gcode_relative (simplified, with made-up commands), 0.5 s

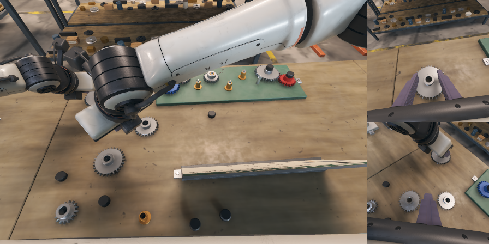R 402 161 937, 35 35 -87, 70 -71 0, 0. L 609 302 866, 64 4 -77, 6 -100 0, 54. Base. Camera 143 -1 1303, 59 -1 -81, -1 -100 0

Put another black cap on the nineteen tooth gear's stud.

T1 G91 G1 X-55.5 Y11.0 Z-21.4 A-0.1 B-0.1 C17.4 S41.8
